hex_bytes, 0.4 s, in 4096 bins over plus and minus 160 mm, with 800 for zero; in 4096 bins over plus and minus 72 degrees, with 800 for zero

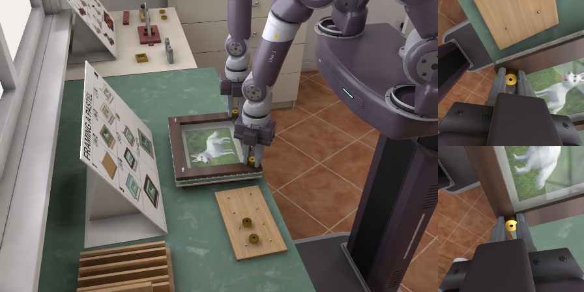R 55 720 1090, 0 100 0, -100 0 -6, 21. L 93 720 861, -1 100 0, -93 -1 36, 21. Base. Camera 792, 0 62 79, 100 -1 0

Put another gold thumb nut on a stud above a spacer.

7FC7F9801803807D4CFF58007EE8017F5807D54FFF800800800
